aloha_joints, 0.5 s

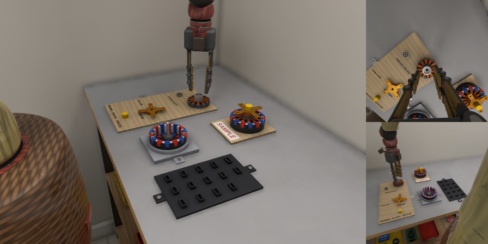R joints -39 29 29 79 0 44 148, 527 406 73, -1 -1 -100, 95 -32 -1, 38. Torso joints 263. Camera 335 -479 471, 13 85 -51, 99 -16 -1
[-0.683, 0.501, 0.498, 1.374, 0.002, 0.772, 2.582, 0.29, 0.263]

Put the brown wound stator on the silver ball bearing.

[-0.685, 0.509, 0.507, 1.374, -0.002, 0.745, 2.587, 0.29, 0.263]
